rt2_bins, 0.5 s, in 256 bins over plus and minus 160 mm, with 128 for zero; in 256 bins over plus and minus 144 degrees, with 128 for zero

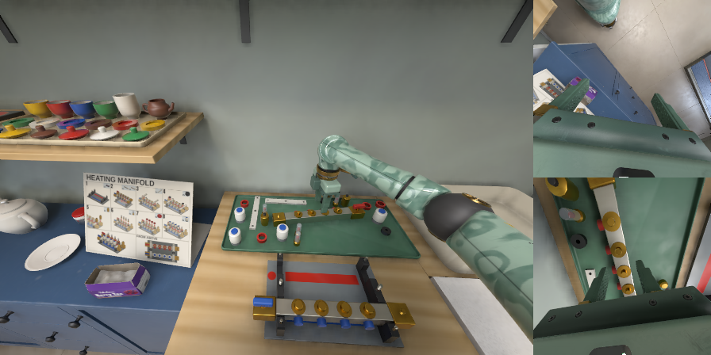R 577 -251 984, -2 -2 -100, -100 -2 2, 48. L 204 463 1123, 0 1 -100, -50 87 0, 110. Base. Head -6 36. Camera 140 -10 1430, 81 -9 -58, -11 -99 0

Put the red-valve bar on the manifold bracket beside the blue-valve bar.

0 128 129 113 128 128 128 144 128 128 128 128 128 128 0 128 128 128 128 128
